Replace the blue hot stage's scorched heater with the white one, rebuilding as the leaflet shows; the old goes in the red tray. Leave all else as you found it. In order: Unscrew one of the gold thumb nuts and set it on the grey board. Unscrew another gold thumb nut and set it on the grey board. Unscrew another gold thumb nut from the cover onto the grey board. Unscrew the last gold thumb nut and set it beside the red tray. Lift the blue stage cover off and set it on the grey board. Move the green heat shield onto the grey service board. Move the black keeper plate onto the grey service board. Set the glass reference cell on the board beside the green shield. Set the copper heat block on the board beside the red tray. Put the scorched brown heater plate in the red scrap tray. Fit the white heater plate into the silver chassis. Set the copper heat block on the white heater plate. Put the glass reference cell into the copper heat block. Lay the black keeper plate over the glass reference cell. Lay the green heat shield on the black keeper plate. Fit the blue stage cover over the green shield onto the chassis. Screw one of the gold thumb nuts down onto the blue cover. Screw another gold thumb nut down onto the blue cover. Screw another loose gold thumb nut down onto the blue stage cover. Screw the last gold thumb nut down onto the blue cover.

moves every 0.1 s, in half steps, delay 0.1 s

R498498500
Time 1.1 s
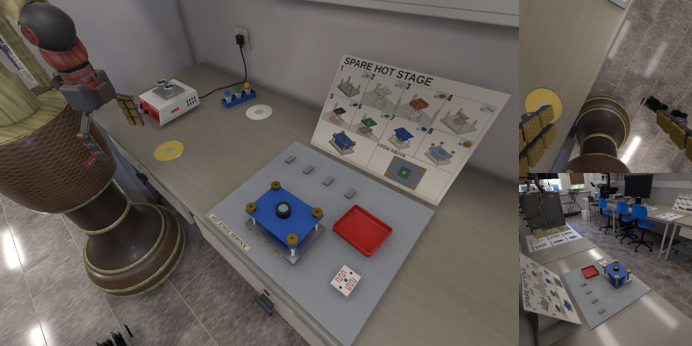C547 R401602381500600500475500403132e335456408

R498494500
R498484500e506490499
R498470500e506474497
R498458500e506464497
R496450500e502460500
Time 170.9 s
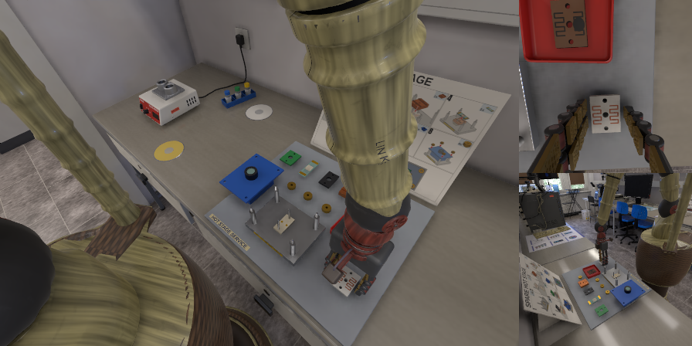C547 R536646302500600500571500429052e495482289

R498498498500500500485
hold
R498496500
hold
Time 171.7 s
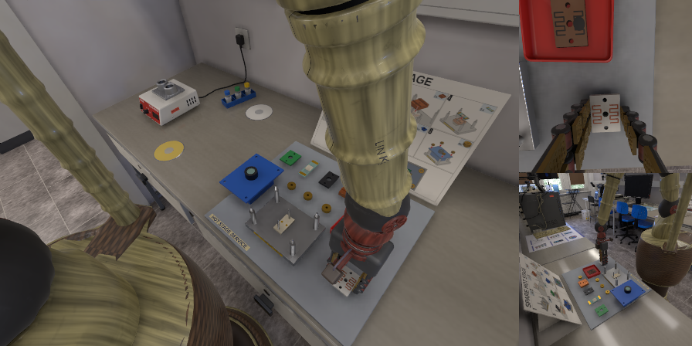C547 R536646302500600500571500429042e495482289

R498494498
R498482498
R498464500
R494438503
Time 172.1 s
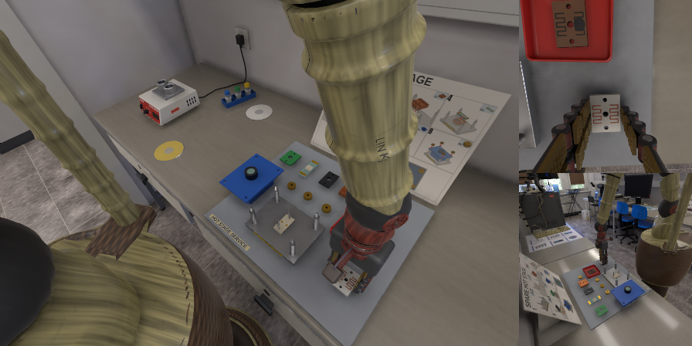C547 R536644302500600500571500429041e494481288

R489420509
R478418522
R465428537
R453446554
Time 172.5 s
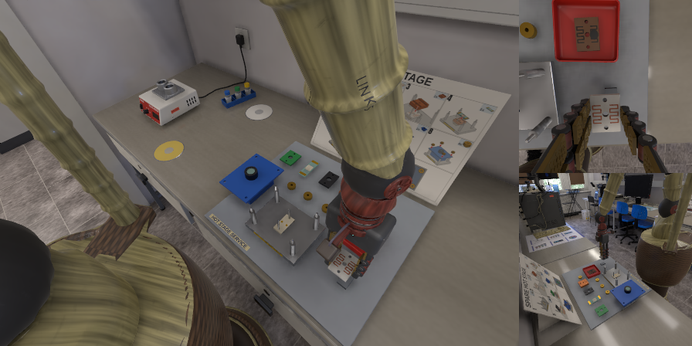C547 R532629306500600500571500429041e484471287

R442464567
R431482577
R427492582
R427496582
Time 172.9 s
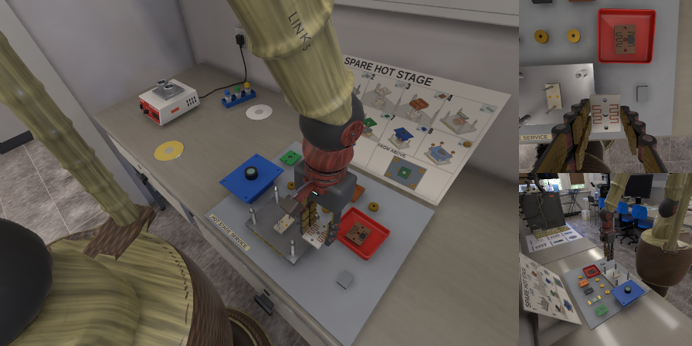C547 R520622321501600499571499429041e472465292

R431498577
R445508562
R458520545
R476532526
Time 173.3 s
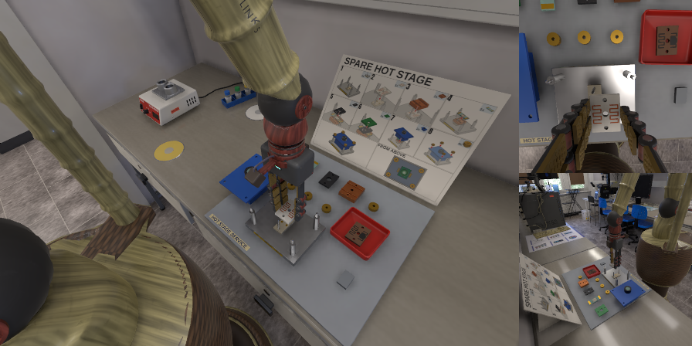C547 R507624336500600499571499429041e466465299

R487536511
R494524503
hold
hold
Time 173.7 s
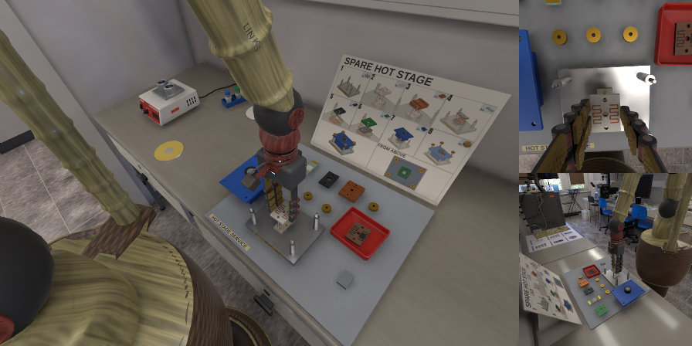C547 R504630339500600500571500429041e468468304

hold
R498498498
R498502498
R498506498
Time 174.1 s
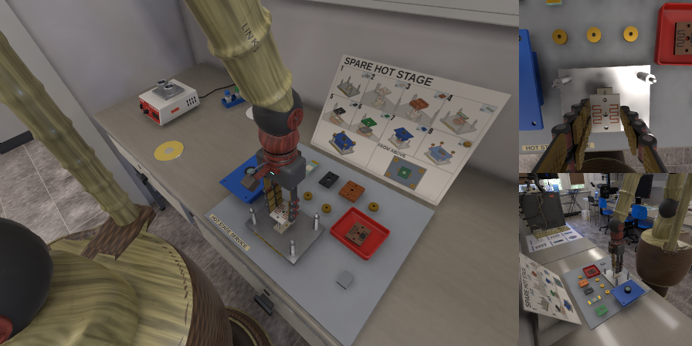C547 R504630338500600500571500429041e468468304

R496508498
R496508498
R498506500
R498506500
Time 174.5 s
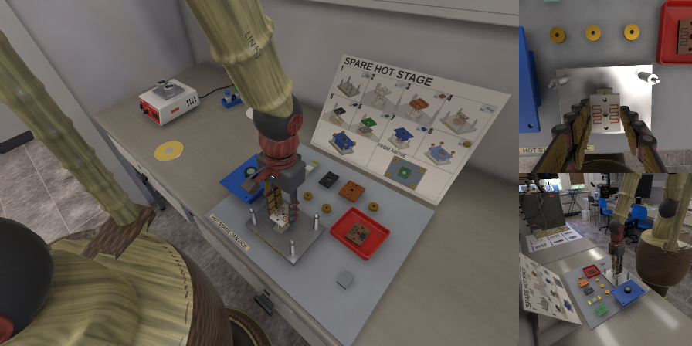C547 R504633338500600500571500429041e470470305

R498508500
R498508498
R498508498
R498508498
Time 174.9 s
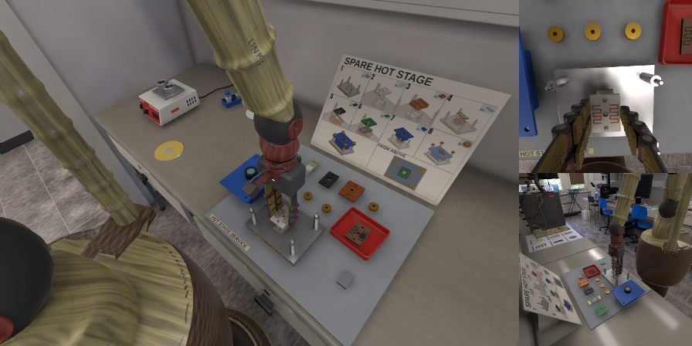C547 R504635338500600500571500429041e471471307

R498508500
R498508500
R496506498
R498506498
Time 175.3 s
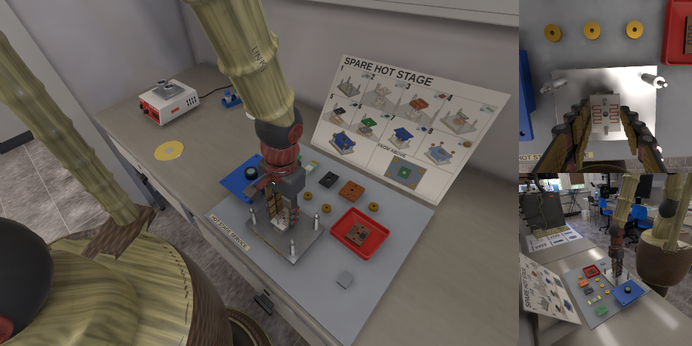C547 R504638338500600500571500429041e472473308

R498508498
R498508500
R498508500
R498508498
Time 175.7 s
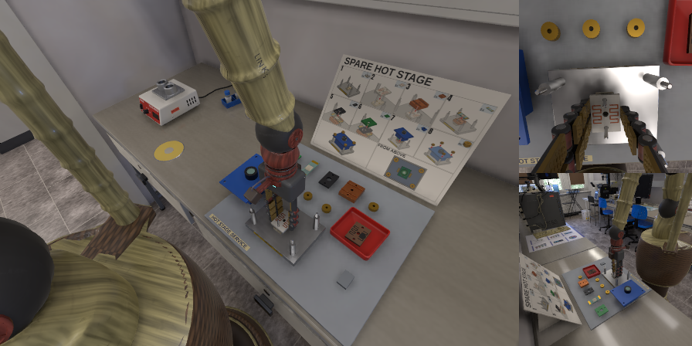C547 R504640338500600500571500429041e474475309

R498508498
R498506500
hold
hold
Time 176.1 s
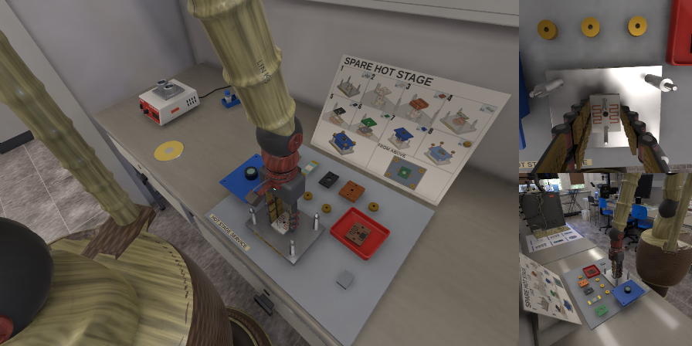C547 R504642338500600500571500429041e475476310

R498496498
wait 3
R498496500500500500519
hold
hold
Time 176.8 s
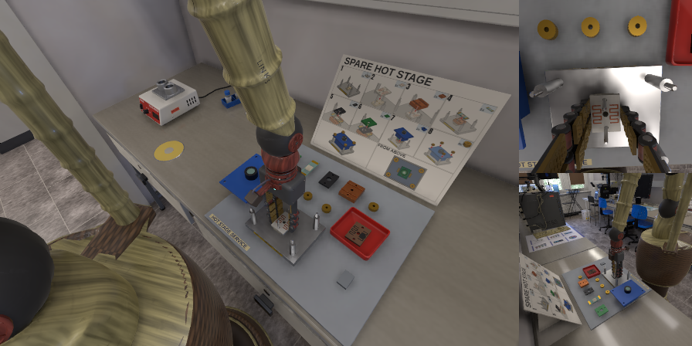C547 R504642338500600500571500429041e475476310

hold
hold
hold
hold
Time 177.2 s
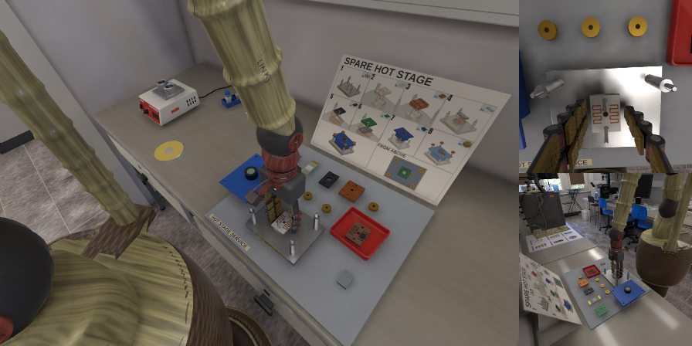C547 R504642338500600500571500429058e475476310

hold
R498488498
R496468498
R498444500
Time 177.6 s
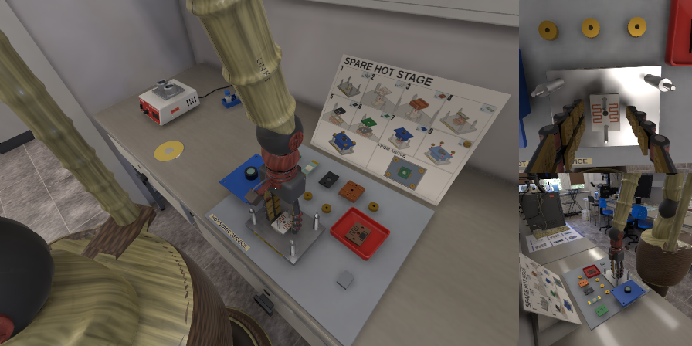C547 R504640338500600500571500429060e474476310

R502426500
R510424505500498500500
R527440512
R544462522
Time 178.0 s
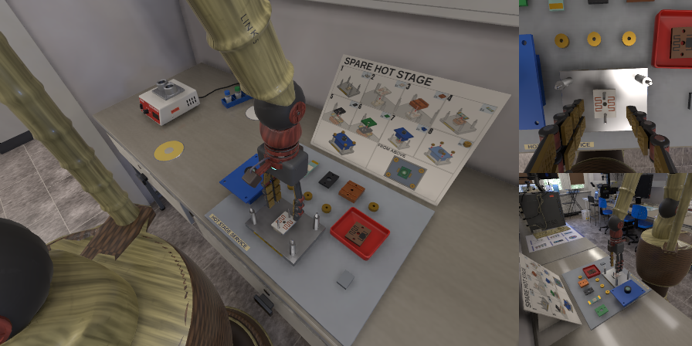C547 R506626339500600500571500430060e468467303

R567482534
R583492541
R593496544
R594496546
